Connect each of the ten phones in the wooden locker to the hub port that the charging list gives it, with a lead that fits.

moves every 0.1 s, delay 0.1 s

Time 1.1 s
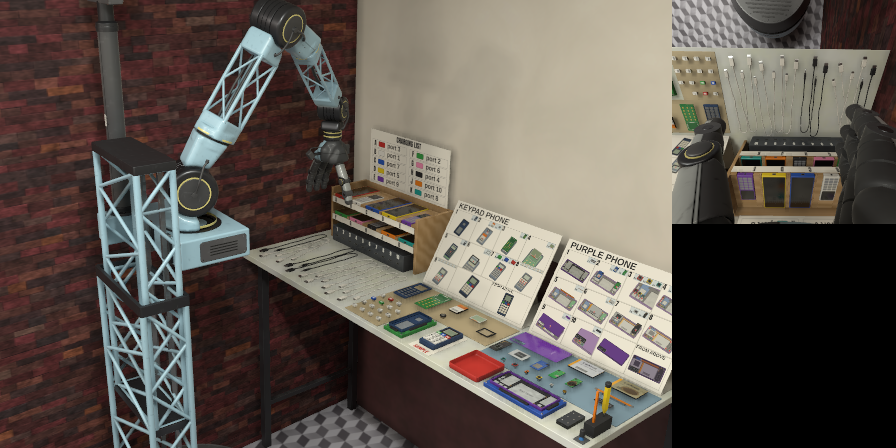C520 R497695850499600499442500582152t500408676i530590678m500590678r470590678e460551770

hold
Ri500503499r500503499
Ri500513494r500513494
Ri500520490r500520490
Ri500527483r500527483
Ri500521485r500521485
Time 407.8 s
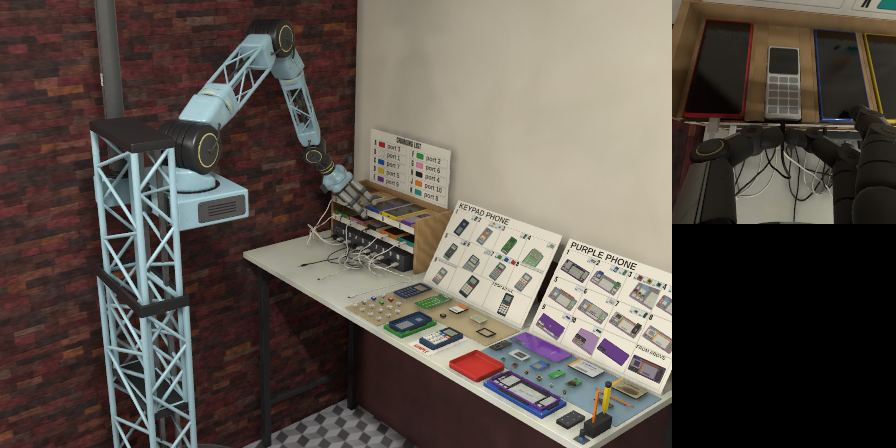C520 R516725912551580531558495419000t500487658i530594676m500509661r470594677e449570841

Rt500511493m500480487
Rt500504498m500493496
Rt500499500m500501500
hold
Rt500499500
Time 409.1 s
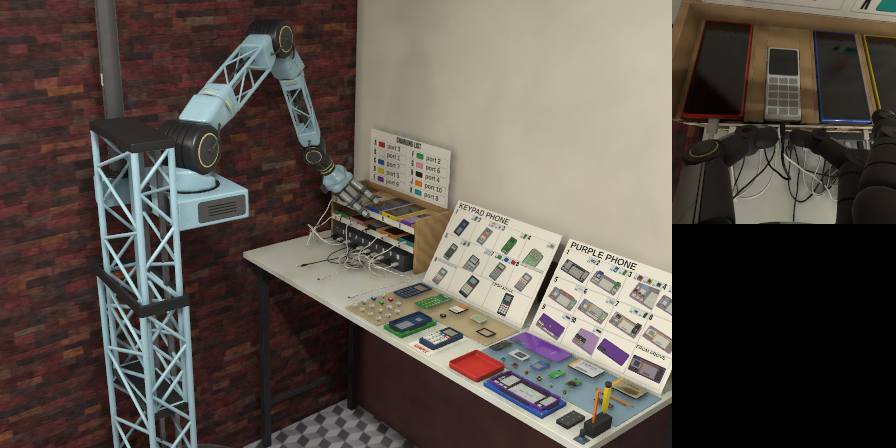C520 R517725912551580531558495419013t500481658i530620661m500517660r470616664e449570841

R496497497t500498500m500502500r500505495
R492493494499499500500i500501499r500505496
R489490490494492497500i500503497r500505496
R487488486488482494500i500503497r500505496
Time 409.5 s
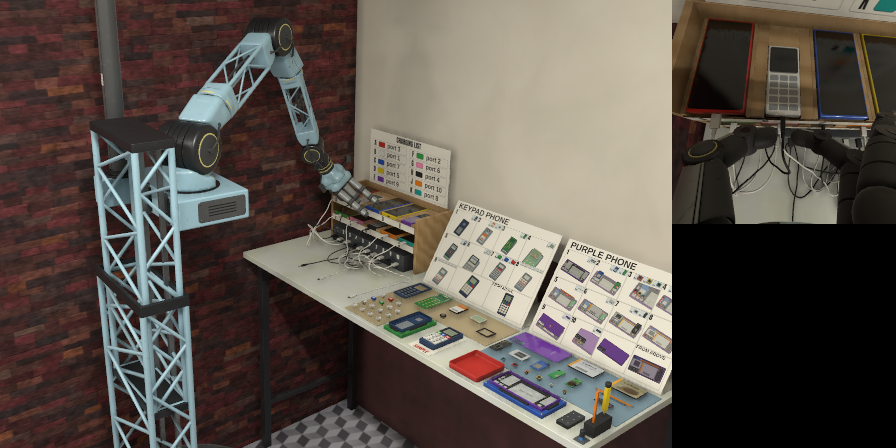C520 R514723910551580531561492421016t500479658i530621660m500519660r470620661e447567840

R486488479480472490500i500505496r500504496
R485487472475465488500
R487489466472461488500i500505496r500503497
R490491463471460489500i500503497
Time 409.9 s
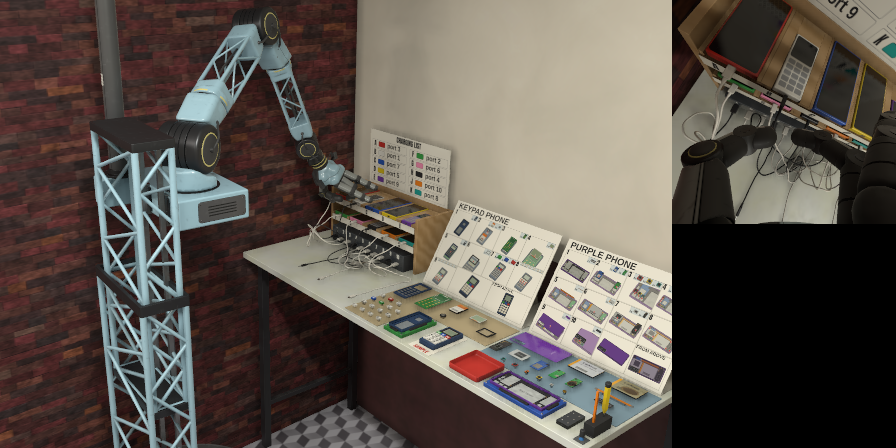C520 R508718900549582529585462463016t500479658i530623658m500519660r470621660e435560840

R495496460471460491500
R496498458471460492500
R499501455471460494500
R500503454471459496500
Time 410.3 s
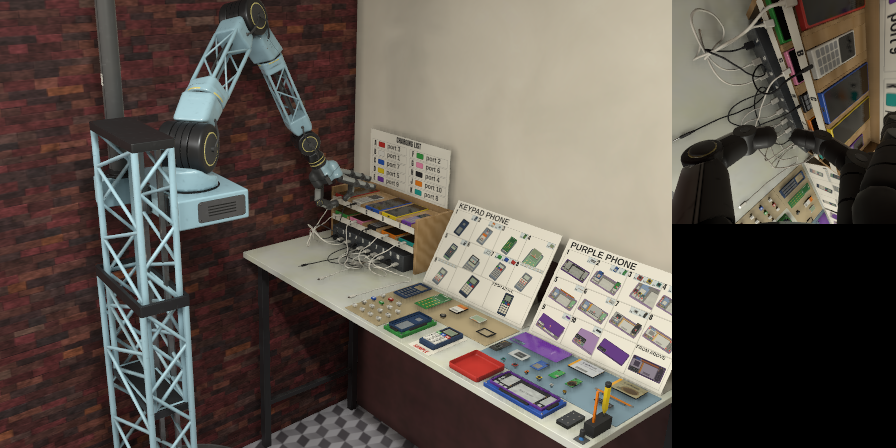C520 R506717884544587521582452531017t500479658i530625657m500519660r470622659e429555839

R503506452472459498500
R505509450472459501500
R506512447472459504500
R507513447473459507500
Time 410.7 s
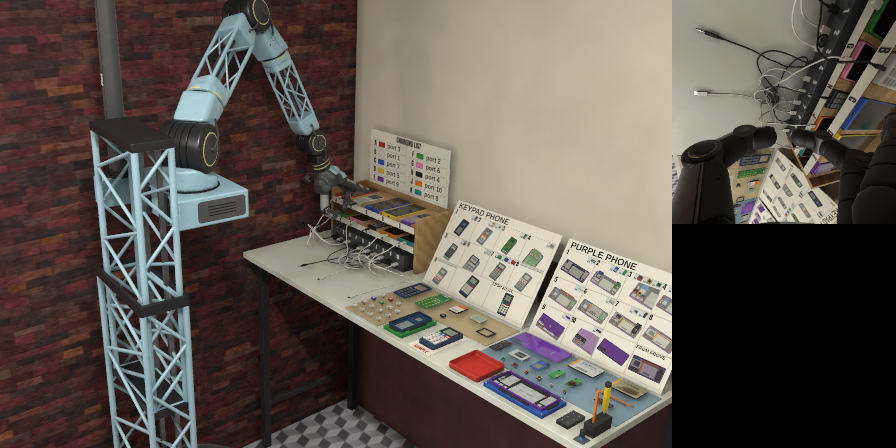C520 R506720866535593511552471580017t500479658i530625657m500519660r470622659e432553836

R508514450477464510500
R509514455481469512500
R509515459484473513500
R509517460486475515500e550510478
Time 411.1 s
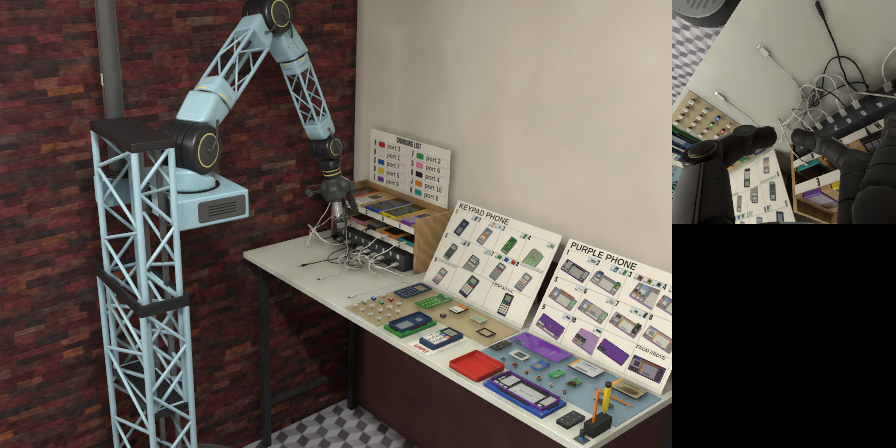C520 R508726845518598494503505600017t500479658i530625656m500519660r470622659e452553826

R509519461488476517500e548515481
R509522460489477519500e548521483
R509525461491479522500e552528482
R509529460492481525500e554537484
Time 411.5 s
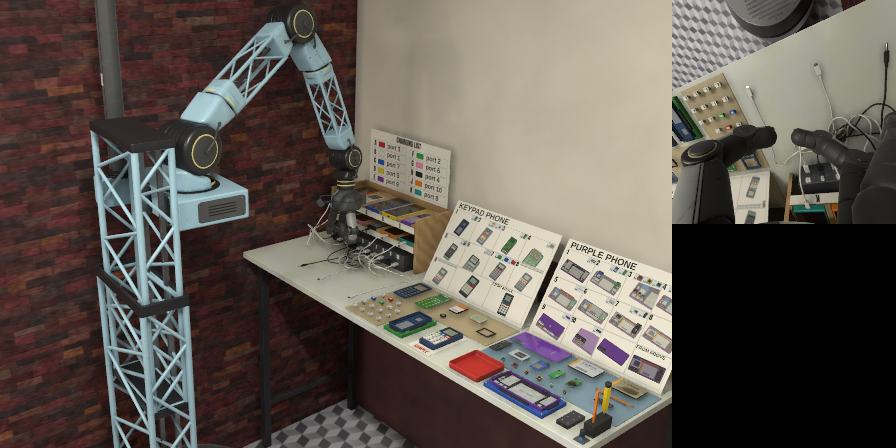C520 R510733830501599483471516594017t500479658i530625656m500519660r470622659e466558821

R510532462494482527500e554545484
R508535467496485528500e556553482
R506537472498489529500e557560477
R504537479499493528500e553565476
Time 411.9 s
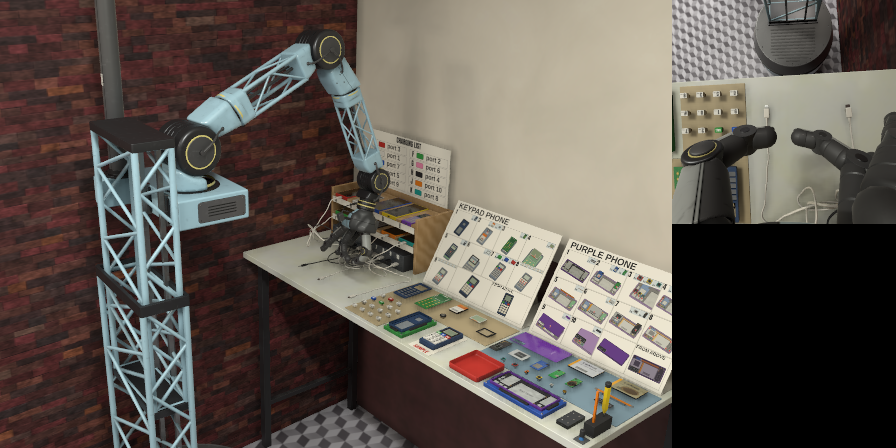C520 R513747815466590472443504582017t500479658i530625656m500519660r470622659e492580812

R502537486500496525500e545567478
R499528494501499517500e528550486
R498517499e513527494
R498508501
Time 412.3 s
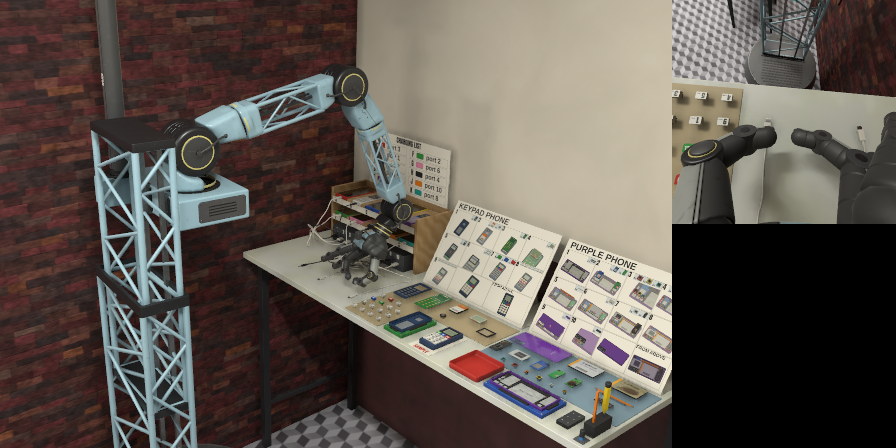C520 R512759811445579471441488580017t500479658i530625656m500519660r470622659e505600806

R499504501
R500503500
R500502500
hold
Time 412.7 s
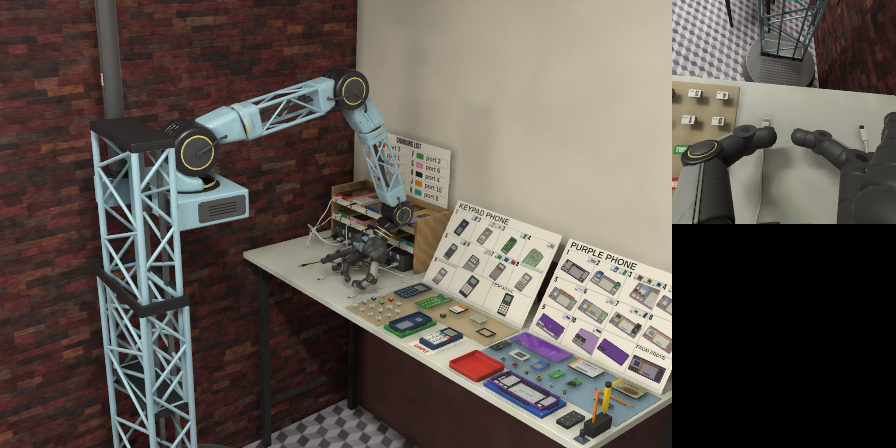C520 R512760811446579472441488580017t500479658i530625656m500519660r470622659e505601806

hold
hold
R496505496
R493510493
R492512493
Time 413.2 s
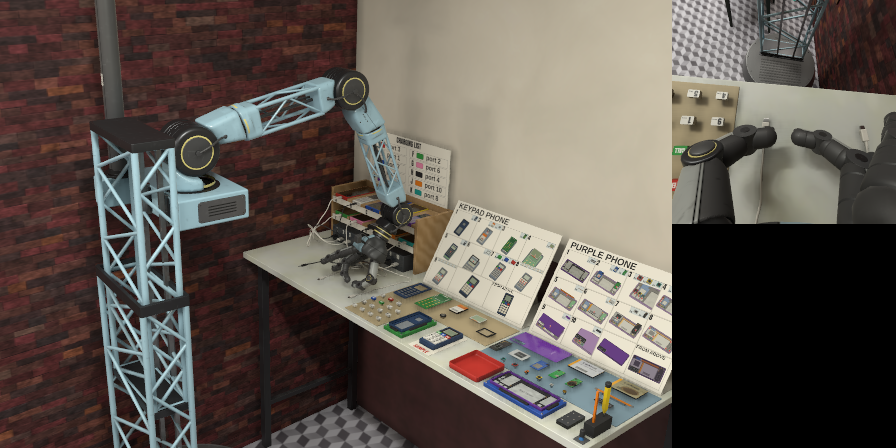C520 R511761810446579472441488580017t500479658i530625656m500519660r470622659e505602806

R496510496
R498506498
hold
hold
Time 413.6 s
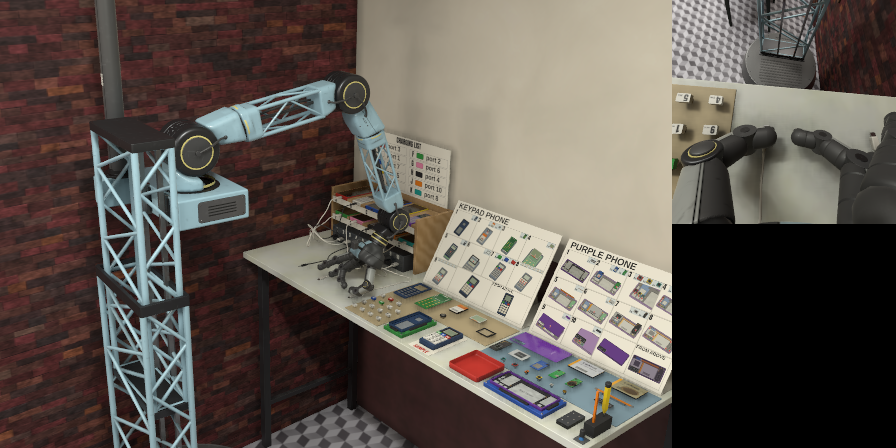C520 R509765809446579472441488580017t500479658i530625656m500519660r470622659e506604806

hold
R500501500
R500502500
R500503499
hold
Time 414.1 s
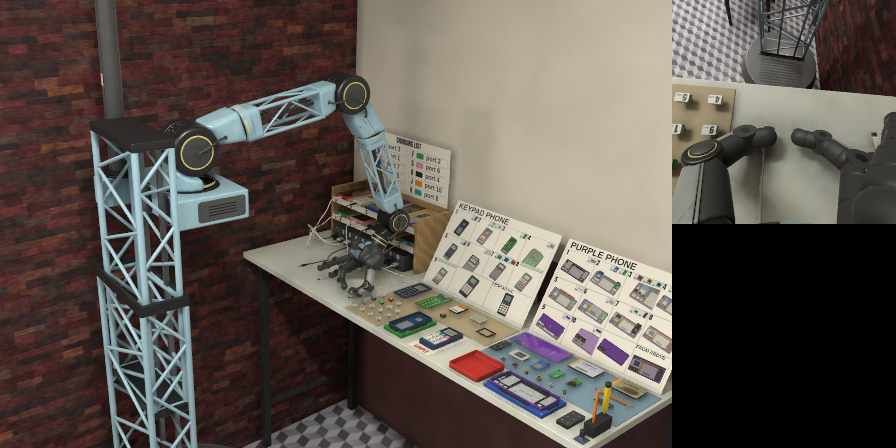C520 R509765809446579472441488580017t500479658i530625656m500519660r470622659e506605806

R500502500
R500500500
Rt500499501
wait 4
Rt500499501
R499501500
R498501502
R496501505
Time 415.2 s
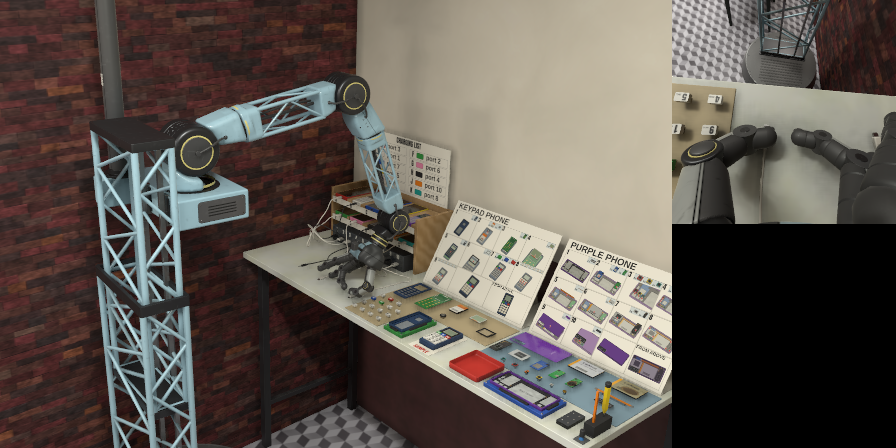C520 R509765809446579472441489580017t500479658i530625656m500519660r470622659e506605806

R493501507t500498501
R492501509
R491500510t500499501
R492499510t500501500
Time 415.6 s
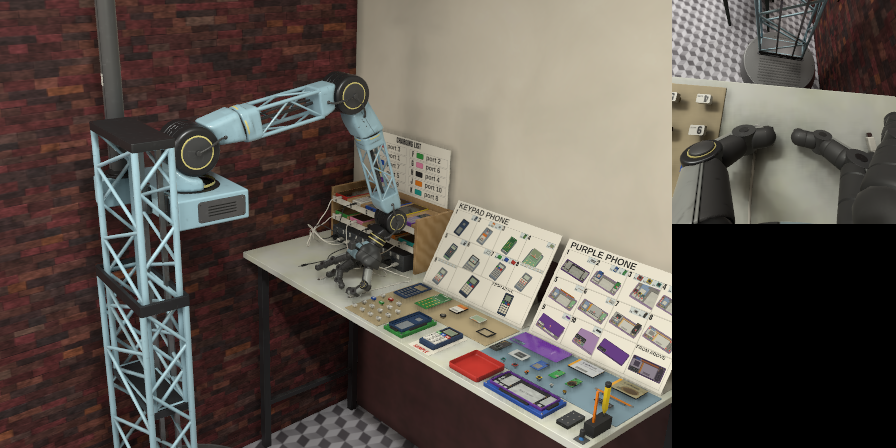C520 R507766812446579472441489580018t500477658i530625656m500519660r470622659e505605808

R492500510
R493500509
R494500508
R495500506
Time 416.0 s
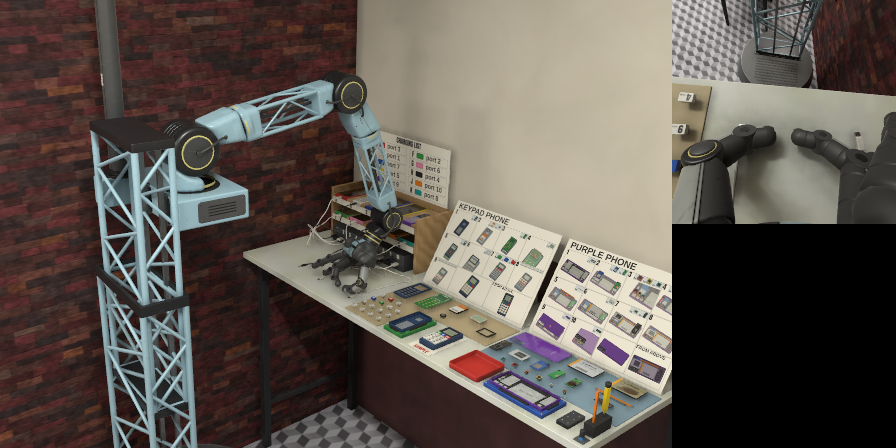C520 R504766815446579472441489580017t500478658i530625656m500519660r470622659e504604809

R496500504
hold
hold
hold
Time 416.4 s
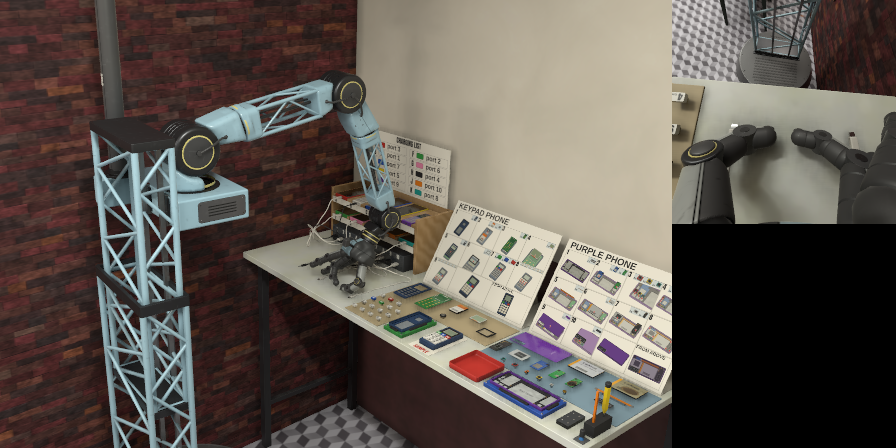C520 R503766817446579472441488580017t500478658i530625656m500519660r470622659e503604810

R503488496
R508476489499500500500
R518468475496500497500
R526470461492501494500e493473497
R534476452489501492500e492480501
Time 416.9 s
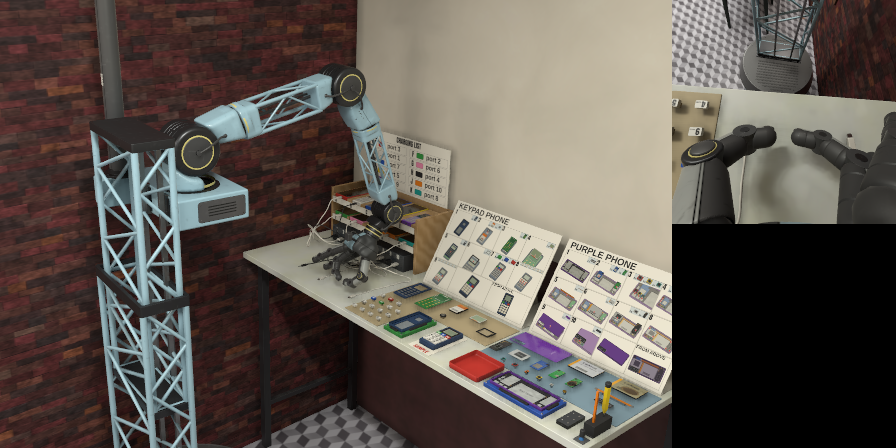C520 R507757810448580469441492580017t500479658i530625656m500519660r470622659e502595808

R536484448488501492500
R537493446488500492500
R537500446490500493500
R533508453
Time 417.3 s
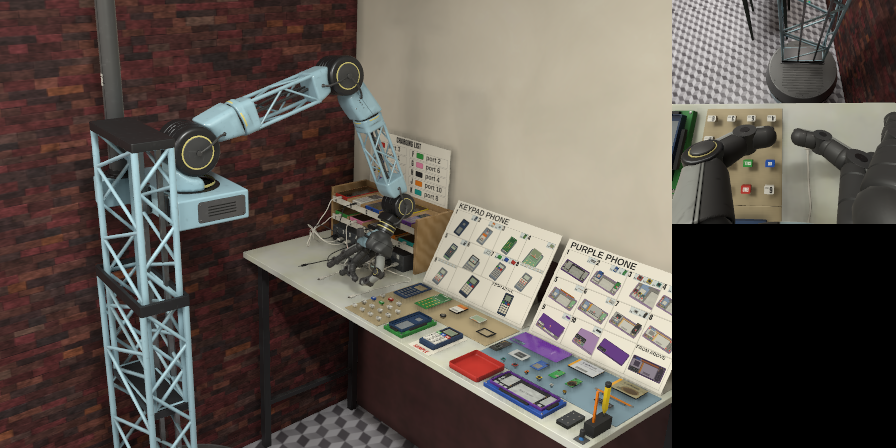C520 R521751789456579458443511581017t500479658i530625656m500519660r470622659e502593806

R527515462497499498500
R517519475
R510519486e506519500
R504514494
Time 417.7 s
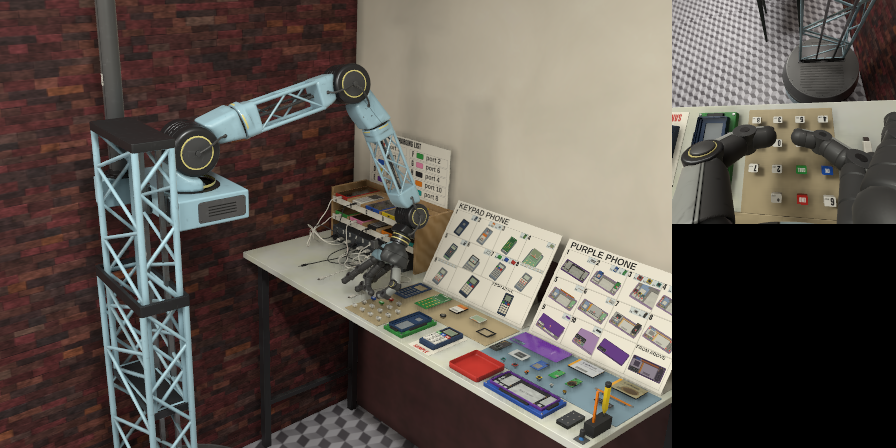C520 R530757776457579455443515581017t500479658i530625656m500519660r470622659e507600802

R501508499
R498503503
R495500505r500502498
R493500508r500503497
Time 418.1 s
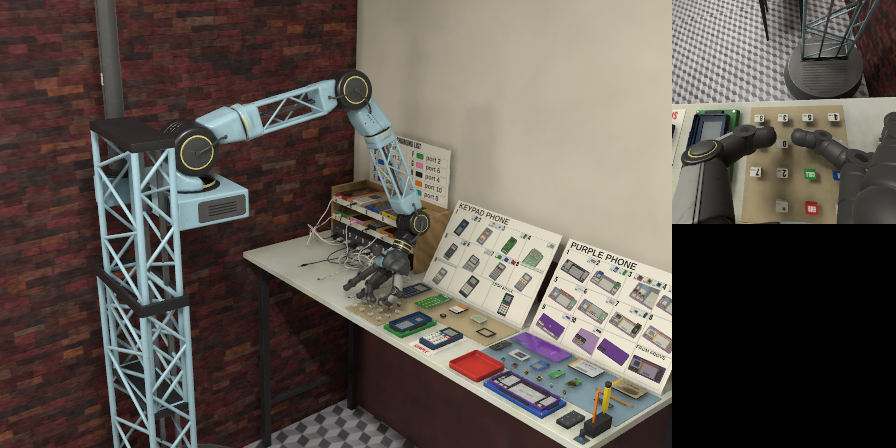C520 R531760775458579455442515580017t500479658i530625656m500519660r470622659e507602803

R492500510
R491501511r500504496
R491501512r500505495
R491501512
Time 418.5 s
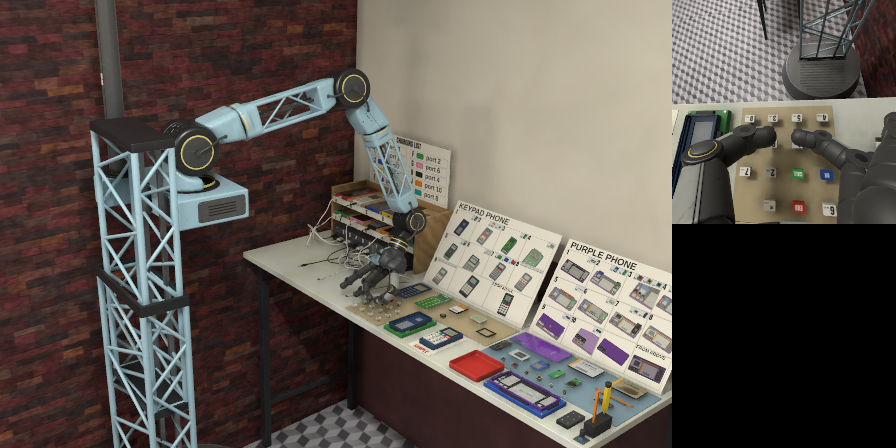C520 R528760779458579455442515580017t500479658i530625656m500519660r470622660e505601805

R491500511r500505494
R492500509r500506494
R494501507r500506493
Rr500506493
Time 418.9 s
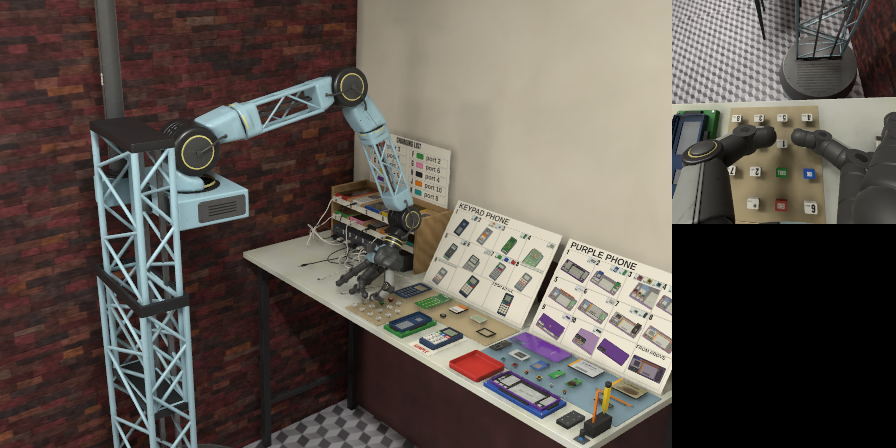C520 R525759783458579455442515580017t500479658i530625656m500519660r470622659e504600808

Rr500506493
R499500500r500506492
Rr500506492
Rr500506492
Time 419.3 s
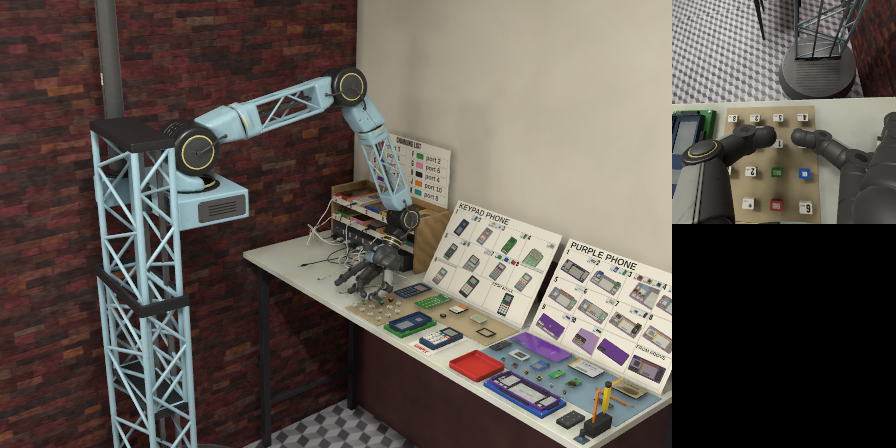C520 R524760784458579455442515580017t500479658i530625656m500519660r470623658e504600808

Rr500507491
Rr500507490
R501497499r500508490
R502493499r500506493
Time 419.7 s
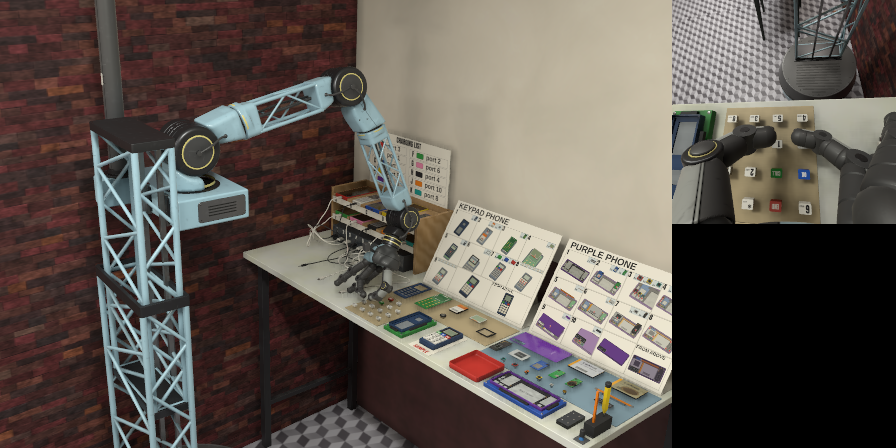C520 R524759784458579455442515580017t500479658i530625656m500519660r470626655e504600808

R500487504r500500499
R494482516r500498501
R487481534503502502500r500499501
R480484552507503505500e492486504
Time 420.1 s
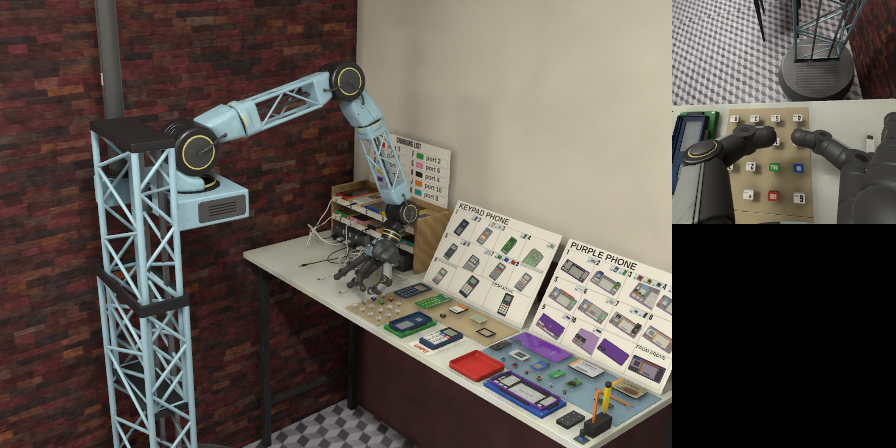C520 R522753790457579456443514581017t500479658i530625656m500519660r470621660e501595809

R477493556512506508500
R478503553517508512500r500504496
R482514540517508512500
R487523527
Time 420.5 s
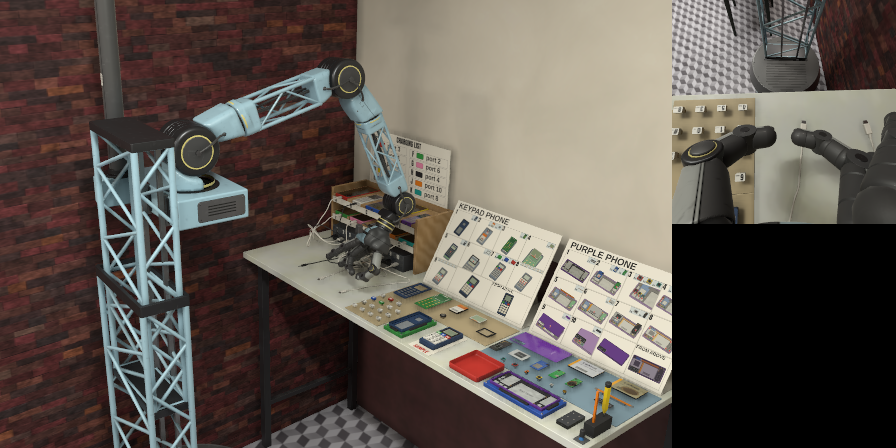C520 R514753811445579475449491586017t500479658i530625656m500519660r470622659e505596803

R490523516r500504496
R493518509
R498510502
R500506498
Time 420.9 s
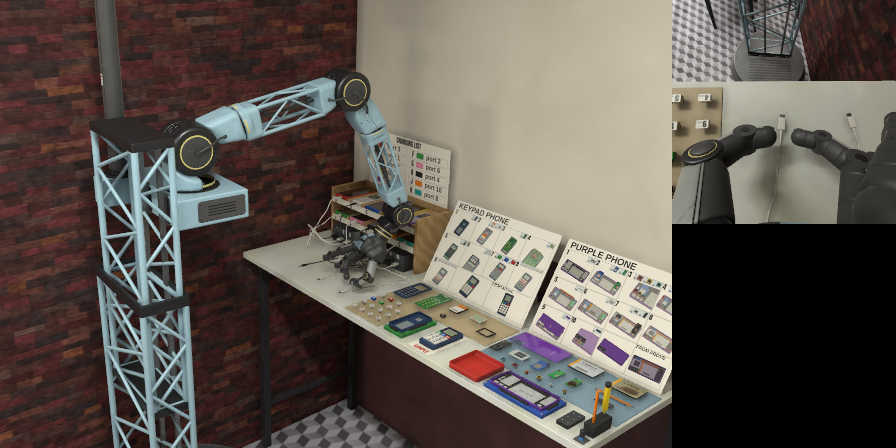C520 R511760816443579478451488586017t500479658i530625656m500519660r470622660e506602804

hold
R499502501
hold
hold
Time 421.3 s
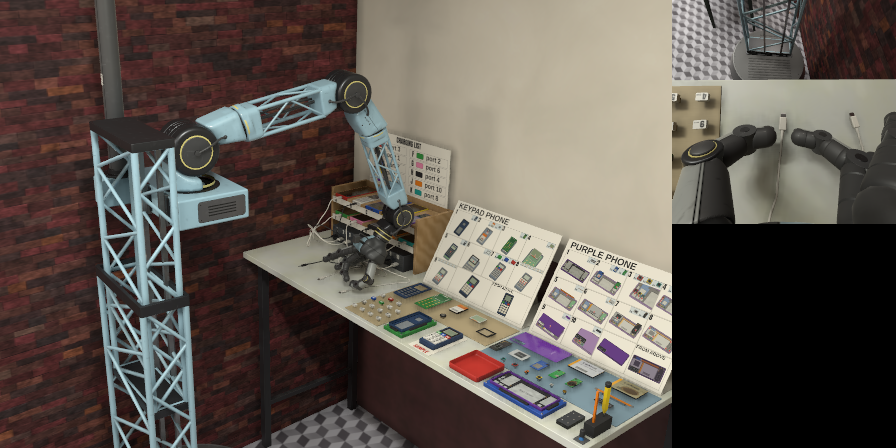C520 R511762816443579479451487586017t500479658i530625656m500519660r470622660e507603804

hold
hold
R496506499501501500500
R494512498501502500500
R493515497
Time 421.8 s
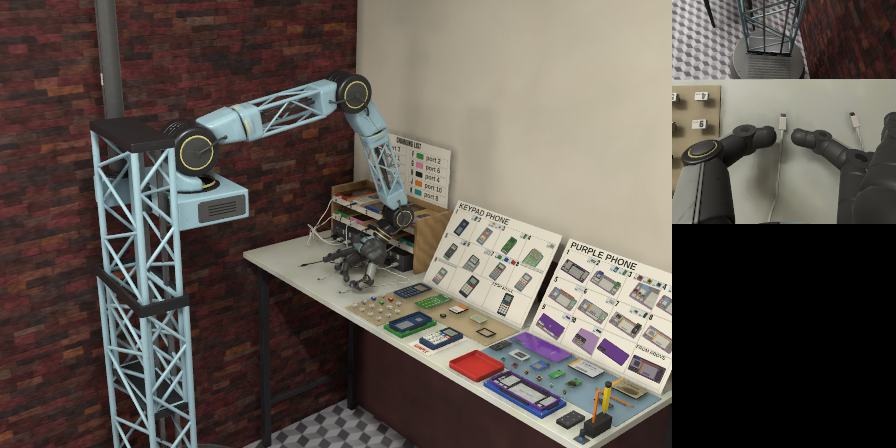C520 R511762816443579479451487586017t500479658i530625656m500519660r470622660e507603803

R496512498
R499509500
R500505500t500502500m500498500r500503497
R500504500t500504500m500495500
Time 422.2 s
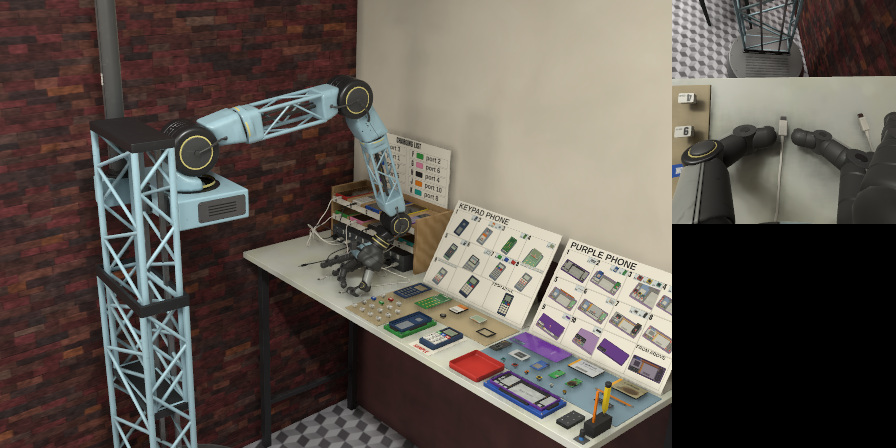C520 R509767815442579480453487587016t500479658i530625656m500519660r470622660e508607803

Rm500495500
Rt500503501m500495500
Rt500503501m500495500
Rm500495500
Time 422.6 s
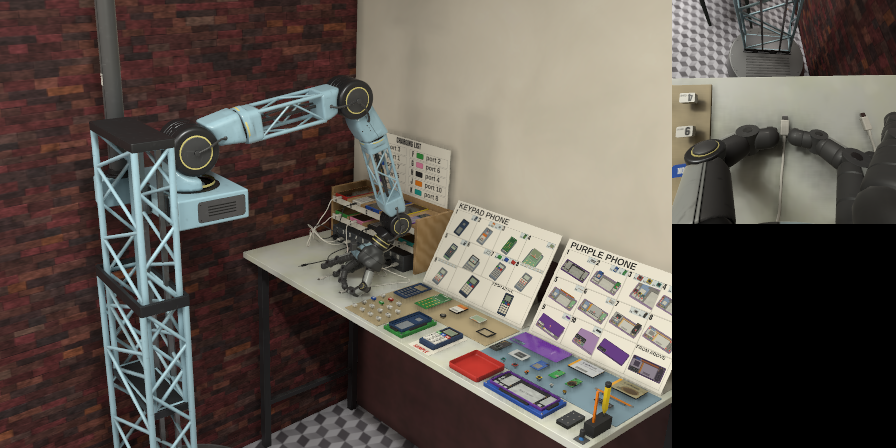C520 R509767814442579480453487587008t500482657i530625656m500514660r470621660e508607803

Rt500503501m500495500
Rt500499500i500499501m500497498
R499503501t500502499i500495505m500494496r500501499
Rt500504498i500493506m500491494r500497503
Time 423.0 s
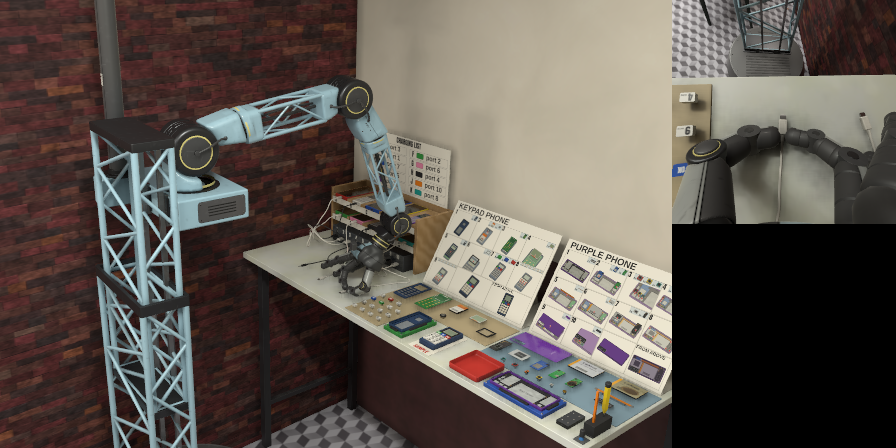C520 R509767815443579480453487587005t500483657i530625657m500511661r470621661e508607803

Ri500493506m500491494r500493505
Rt500506498i500492506m500490494r500492506
Ri500492506r500492506
Ri500492506r500492506
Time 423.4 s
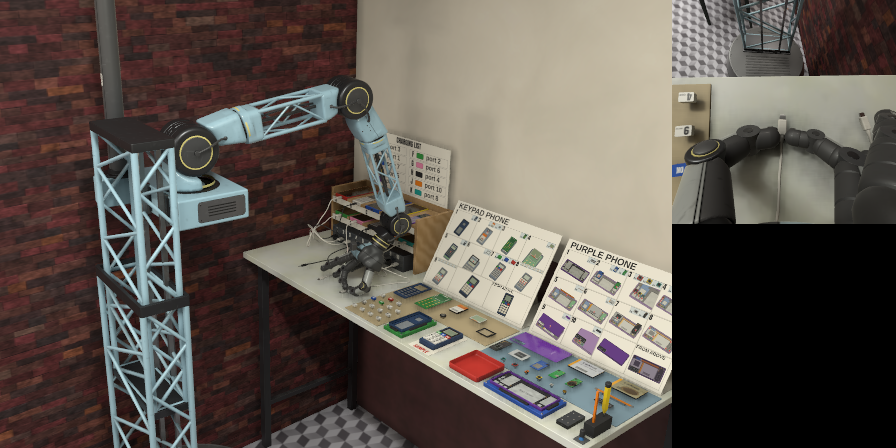C520 R509767815442579481453487587005t500483657i530617664m500511660r470618663e508607803

Ri500492505
Ri500492505r500492506
R499502500t500508496m500486492
R499500500500500500500t500509495i500494504m500485491
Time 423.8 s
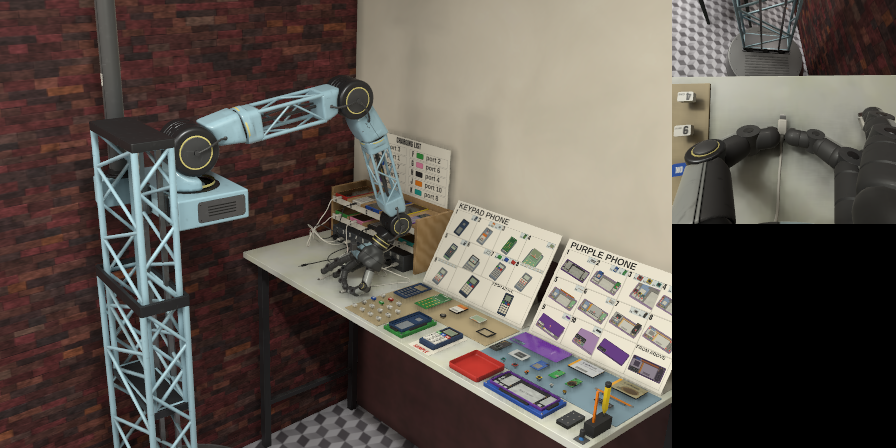C520 R509767815442579481453486587005t500483657i530606671m500511660r470616664e508607803

R499497499i500495503r500492505
R500494498t500510495m500485491
R500485499i500499500e495487503
R500472501r500492505e492476503
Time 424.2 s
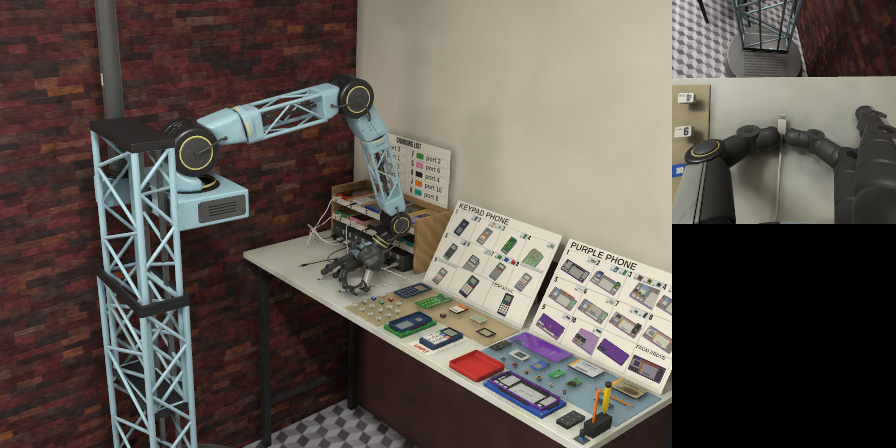C520 R509766815442580482453486587004t500483658i530600674m500511660r470609669e508604802

R499455507t500507496i500499500m500489494r500492505e488462501
R499440513t500505497i500497501m500493496r500492504e483450499
R499433523i500496502m500491496r500496502e478449502
R498434534500500500500t500507497i500496501m500490495r500498501
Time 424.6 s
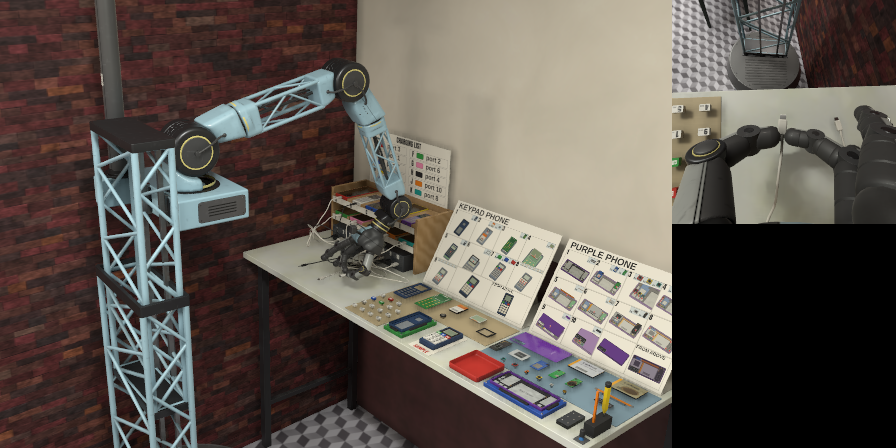C520 R509747818443580482453486587004t500483658i530598675m500511660r470600674e502586802

R496447539499502493500t500508496i500497501m500488494r500497501
R497463536498505482500t500509495m500487492
R495475531498507473500t500509494m500485491e453449517
R495481528499510470500t500510494r500498501e453452513
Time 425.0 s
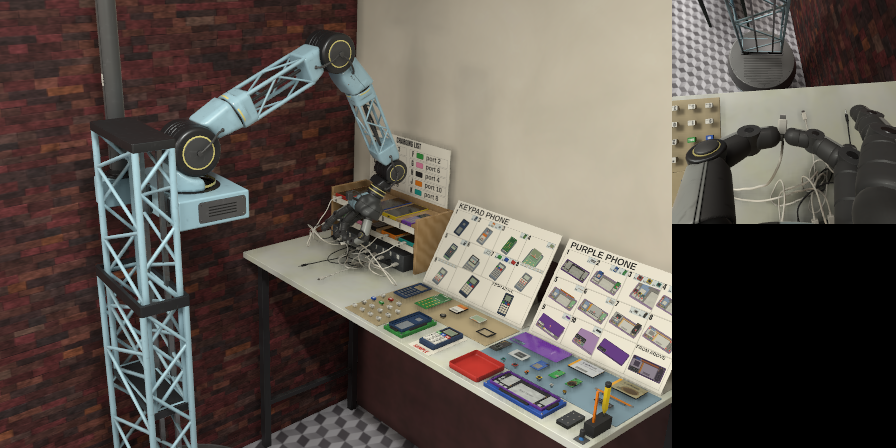C520 R508728832455588482455495589004t500483658i530595676m500511661r470596676e487567808

R497485526501514471500e453459514
R498489525503518473500e452468518
R498490524505519475500e453474518
R497492523507522478500e456480518
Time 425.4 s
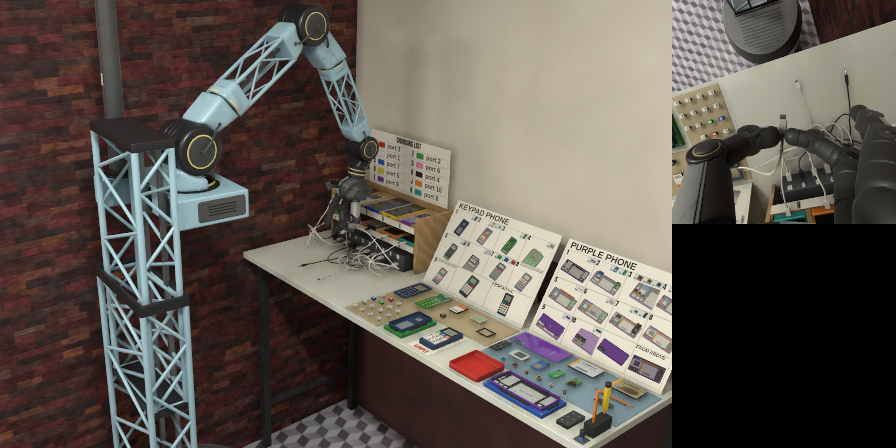C520 R508723842489599488476509597004t500483658i530595676m500511661r470595676e469553814

R498494522510525480500e458486519
R500497522512527481500e458491522
R500498524515533483500
R500498527520540484500
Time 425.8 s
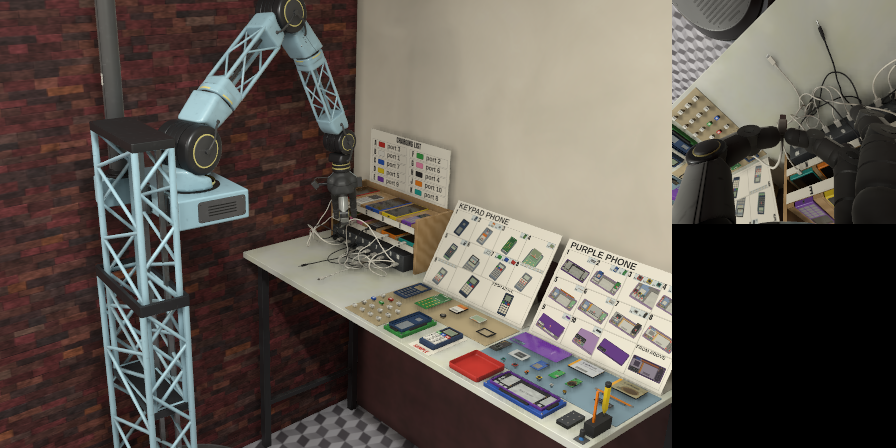C520 R509721851514599500512498599004t500483658i530595676m500511661r470595677e453549822

R502499527524544488500
R503500525526545492500
R505501523528545496500
R505502523529545499500
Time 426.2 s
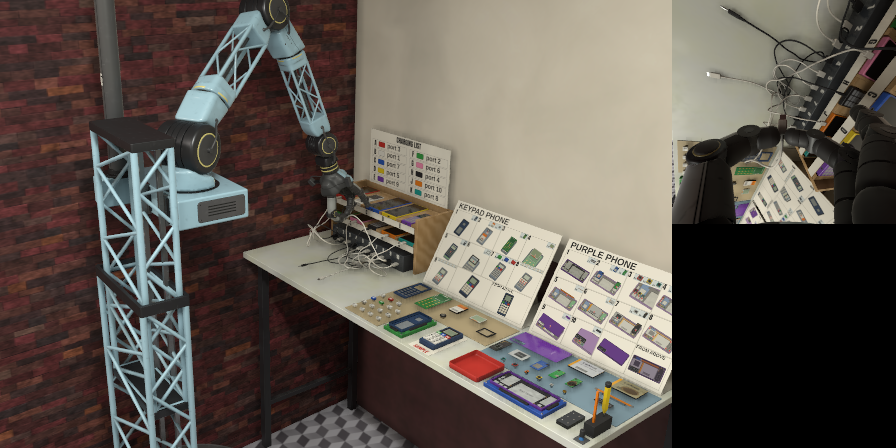C520 R510720861532594514558469575004t500483658i530595676m500511661r470595677e446550827

R505503522529545503500
R506504522529544506500
R508504521530543509500
R508505520530543511500
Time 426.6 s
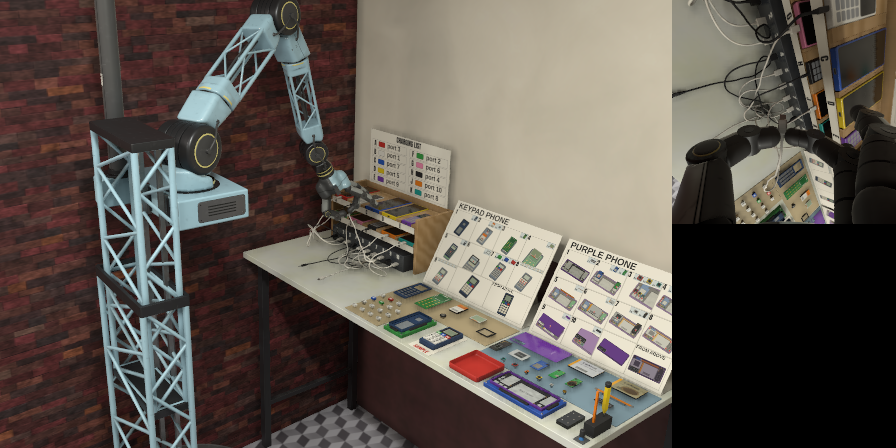C520 R512721871545585526588453503004t500483658i530595676m500511661r470595677e461553821

R510504520530542513500
R510505521530541514500
R512505521526536513500
R513507520522530511500
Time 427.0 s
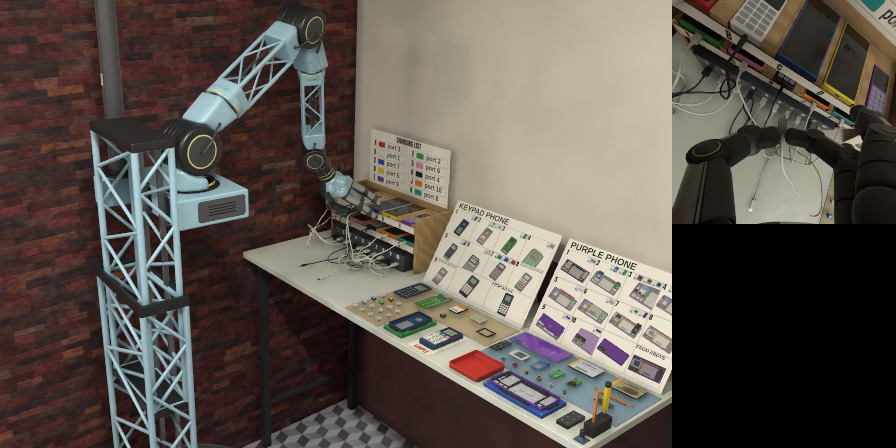C520 R516723880549581532576479438004t500483658i530595676m500511661r470595677e479561812

R517508523513518507500
R521509524506507503500
R518506519
R511503510
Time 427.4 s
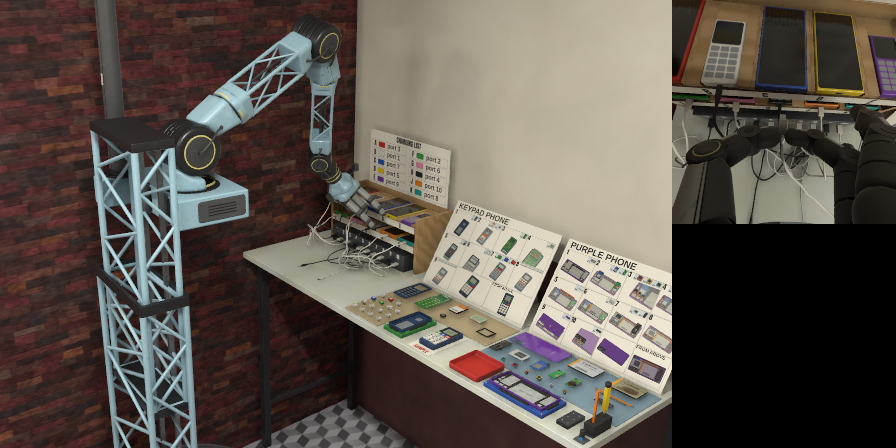C520 R523726889550580534560496420004t500483658i530595676m500511661r470595677e485568812

R506500504
R503500502t500508495i500499500m500489494r500499500
R502500502t500505497m500494497
hold
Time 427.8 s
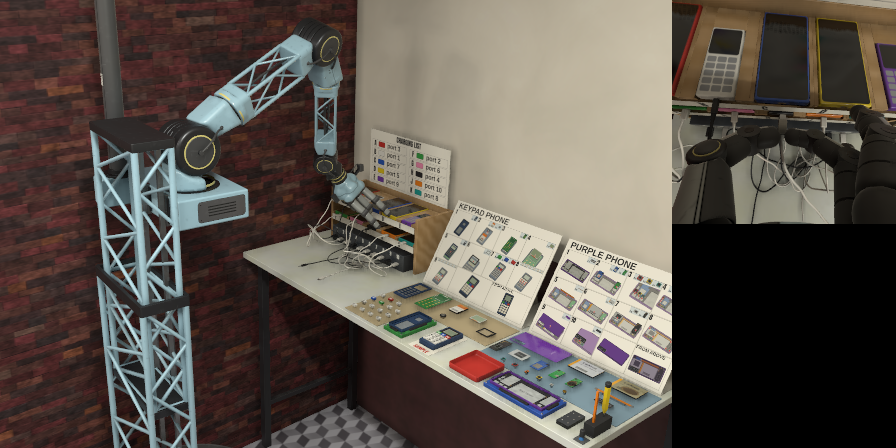C520 R526727891549580534561496421004t500483658i530594676m500511661r470594677e485569813

R501499500
Ri500501500r500501500
hold
hold
R501500502500502500500
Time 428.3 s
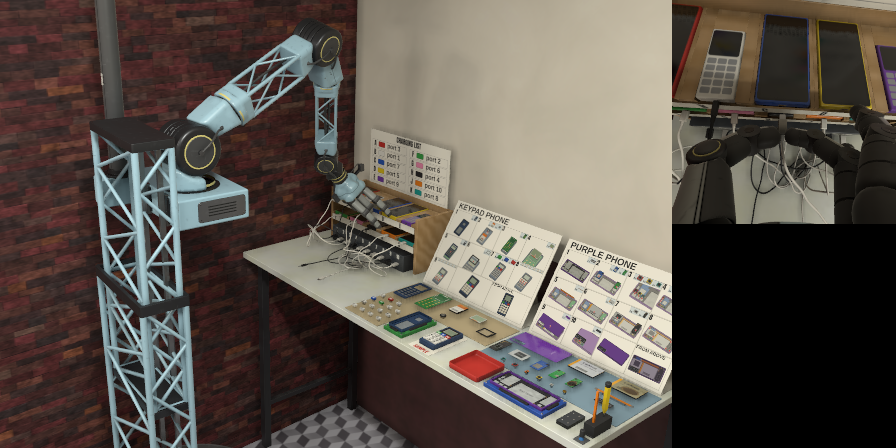C520 R526727891550580534561496421004t500483658i530595676m500511661r470595676e485569813

R503500505500503499500
R504500506t500505496m500493496
R504501504499501500500
R504501501
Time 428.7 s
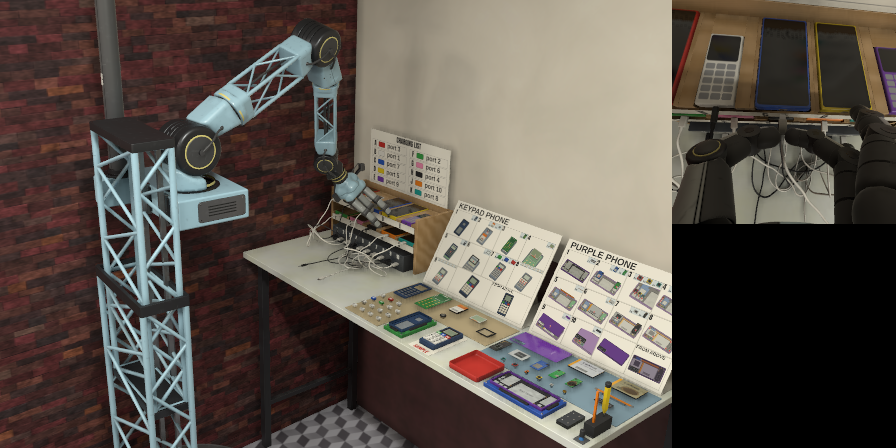C520 R527727893551579533559495419004t500484658i530595676m500511661r470595677e483570815

Rm500492496
R501500501t500506497m500490495
R501500501t500507496m500488494
Rm500487493
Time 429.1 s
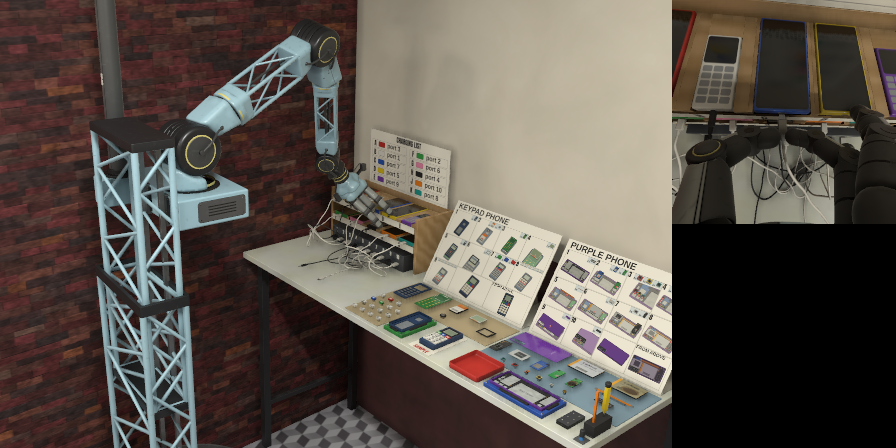C520 R528727893551580532559495419004t500484657i530595676m500511662r470595677e483570816

R500499500t500508496m500486492
hold
R500498501
Rt500505497i500499500m500490494r500499500
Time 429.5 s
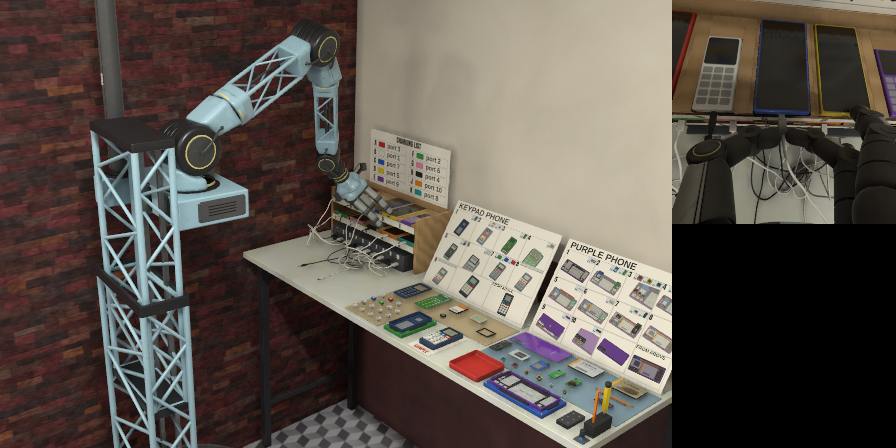C520 R528727893551580532559495419004t500484657i530595676m500512662r470595677e483570816

R501498500
R501499500
R502499501t500505498i500501500r500501500
hold
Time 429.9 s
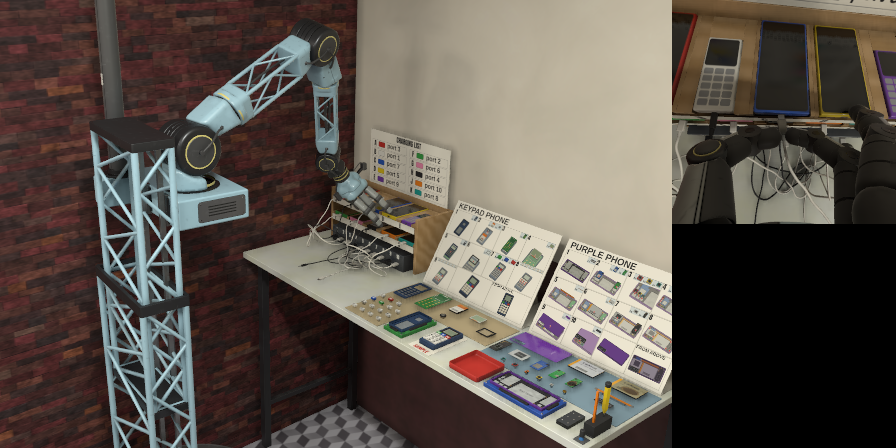C520 R529726893551580532559495419004t500485657i530594676m500512662r470594677e483570815

R502499501
Rt500506497m500488492
Rt500507497m500486491
Rt500508496m500484490
